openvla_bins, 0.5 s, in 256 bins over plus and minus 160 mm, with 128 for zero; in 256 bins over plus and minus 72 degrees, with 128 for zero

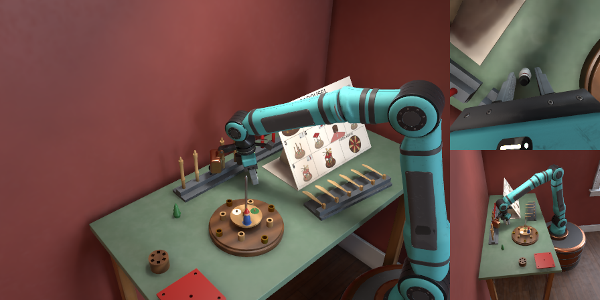R 107 98 1522, 25 80 55, 4 56 -83, 40. Camera 961, -4 -83 -56

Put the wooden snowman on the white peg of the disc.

129 130 130 128 128 128 93
